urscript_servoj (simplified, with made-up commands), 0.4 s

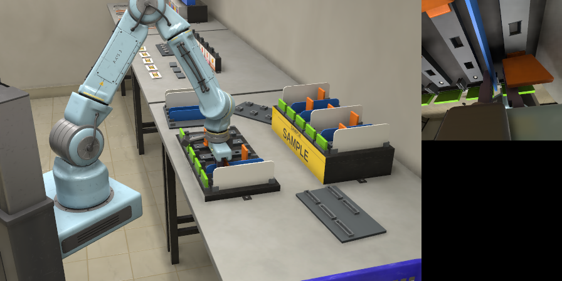R joints 4 33 -39 128 31 37 -50, 379 -223 54, 0 0 -100, -55 -84 0, 18. Torso joints 467. Base. Camera -619 -1114 765, 67 61 -42, 67 -74 -1
servoj([0.0662, 0.5688, -0.6889, 2.2363, 0.5338, 0.6479, -0.8811])
rq_move(191)
set_torso([0.467])
set_base([0.000, 0.000, 0.0000])

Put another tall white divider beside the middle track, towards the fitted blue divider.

servoj([-0.0885, 0.5083, -0.8118, 2.2119, 0.4148, 0.7651, -0.7796])
set_base([0.000, 0.000, -0.0002])
